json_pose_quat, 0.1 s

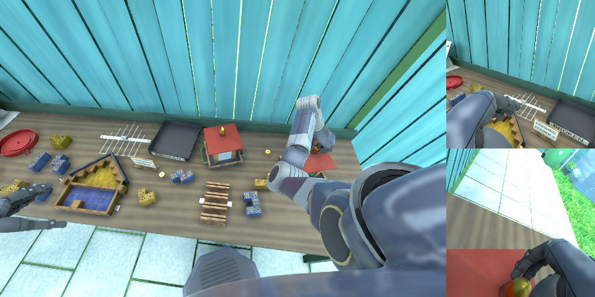R 412 -552 1018, 0 0 -100, -71 -70 0, 22, tips 14 27 125, 24 64 125, 6 65 126, -10 43 55, -22 42 51. L 368 343 1207, 35 -59 -73, -92 -37 -14, 96, tips 15 12 123, 21 -106 124, 4 -106 125, -13 -107 122, -28 -104 102. Base. Head -18 54. Camera 103 -22 1651, 55 -18 -81, -30 -95 0
{"right": {"position": [0.412, -0.552, 1.018], "rotation": [0.001, -0.923, 0.384, -0.001], "gripper": 0.022, "thumb": [0.014, 0.027, 0.125], "index": [0.024, 0.064, 0.125], "middle": [0.006, 0.065, 0.126], "ring": [-0.010, 0.043, 0.055], "little": [-0.022, 0.042, 0.051]}, "left": {"position": [0.368, 0.343, 1.207], "rotation": [0.147, 0.757, -0.542, 0.335], "gripper": 0.096, "thumb": [0.015, 0.012, 0.123], "index": [0.021, -0.106, 0.124], "middle": [0.004, -0.106, 0.125], "ring": [-0.013, -0.107, 0.122], "little": [-0.028, -0.104, 0.102]}, "base": [0.000, 0.000, 0.000], "head": [-0.306, 0.950]}

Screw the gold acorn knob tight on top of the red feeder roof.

{"right": {"position": [0.412, -0.552, 1.019], "rotation": [0.001, -0.988, 0.156, -0.001], "gripper": 0.032, "thumb": [0.014, 0.024, 0.125], "index": [0.024, 0.071, 0.125], "middle": [0.006, 0.071, 0.126], "ring": [-0.010, 0.042, 0.059], "little": [-0.022, 0.040, 0.054]}, "left": {"rotation": [0.147, 0.756, -0.542, 0.336]}, "head": [-0.305, 0.950]}
